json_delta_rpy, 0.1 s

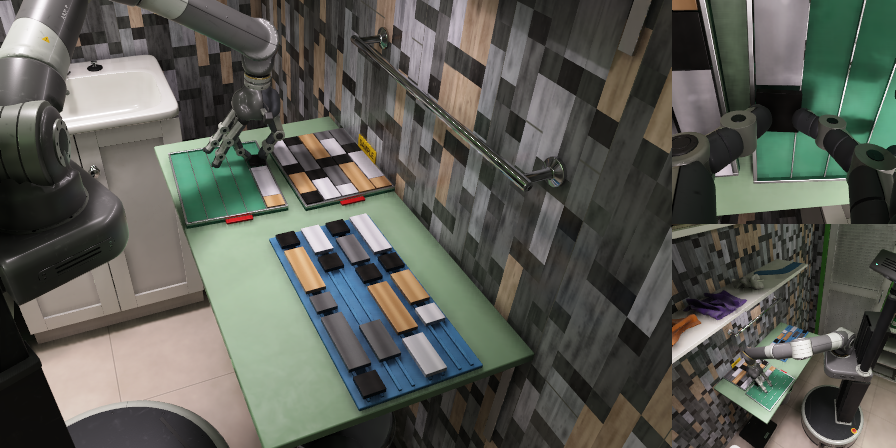R 622 180 48, -7 5 -100, -89 44 9, 17, tips 0 -23 176, 30 98 175, 0 17 178, -30 107 171. Base. Camera -162 -827 818, 58 53 -62, 70 -72 3

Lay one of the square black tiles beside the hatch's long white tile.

{"arm": {"position": {"x": 0.1, "y": -0.6, "z": -2.6}, "grip": 0.01}}
